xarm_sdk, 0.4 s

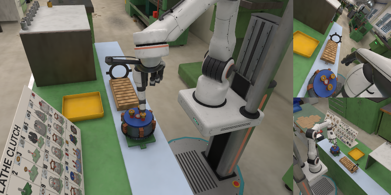R 450 96 1053, -3 -2 -100, -28 -96 3, 135, tips 21 -12 176, 33 142 179, 9 146 179, -14 57 94, -30 56 84. Base. Camera 642 705 1498, -26 -77 -59, -95 30 4
arm.set_servo_cartesian([449.9, 96.5, 1052.5, 178.2, 1.6, -16.2])
arm.set_gripper_position(842)
arm.move_thumb(21.1, -12.4, 176.2)
arm.move_index(33.3, 142.2, 179.0)
arm.move_middle(9.2, 145.7, 178.6)
arm.move_ring(-13.9, 56.9, 93.9)
arm.move_little(-30.4, 55.6, 84.1)
base.move(0.0, 0.0, 0.0)

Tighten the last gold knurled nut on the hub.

arm.set_servo_cartesian([461.6, 91.2, 1014.9, 180.1, 3.5, -27.3])
arm.set_gripper_position(850)
arm.move_thumb(21.2, -14.9, 175.4)
arm.move_index(33.3, 149.0, 177.1)
arm.move_middle(9.1, 149.0, 178.0)
arm.move_ring(-13.9, 56.9, 94.1)
arm.move_little(-30.2, 55.6, 84.1)
